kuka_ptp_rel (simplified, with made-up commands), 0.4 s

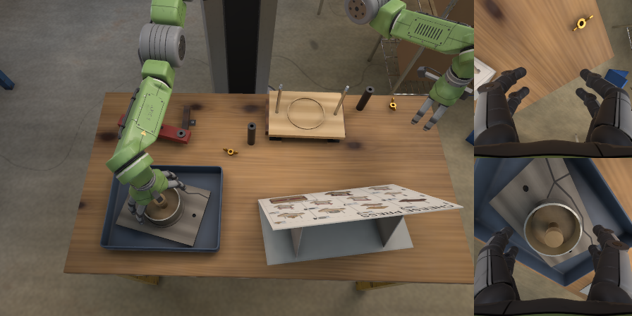R joints 22 26 31 38 142 116 1, 582 -399 916, 0 1 -100, -48 88 1, 126, tips 19 -71 147, 18 71 147, -18 71 147, -18 -71 147. L joints 26 11 39 59 130 134 51, 526 419 959, 3 3 -100, -60 80 0, 85, tips 18 50 146, 18 -50 147, -18 -50 147, -18 50 147. Torso joints 810. Base. Camera 911 -240 1790, -41 8 -91, 24 97 -2

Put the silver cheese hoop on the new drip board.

R: PTP_REL {A1 0.03, A2 2.37, A3 -6.48, A4 -1.38, A5 4.26, A6 -8.17, A7 4.23}
L: PTP_REL {A1 0.05, A2 -0.07, A3 0.05, A4 0.06, A5 0.01, A6 0.02, A7 -0.06}
L: GRIP(84.2)
